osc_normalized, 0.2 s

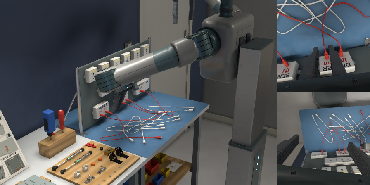R 342 -106 1467, 1 0 -100, 18 98 0, 128. L 557 233 1014, 35 -1 -94, 4 100 1, 26. Base. Camera -655 1761 1909, 53 -76 -38, -82 -57 -1

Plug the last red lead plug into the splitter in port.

[-0.002, 0.001, 0.000, 0.000, 0.000, 0.000, -1.00, -0.187, 0.005, 0.016, -0.007, 0.003, -0.345, 0.60, 0.000, 0.000, 0.000]
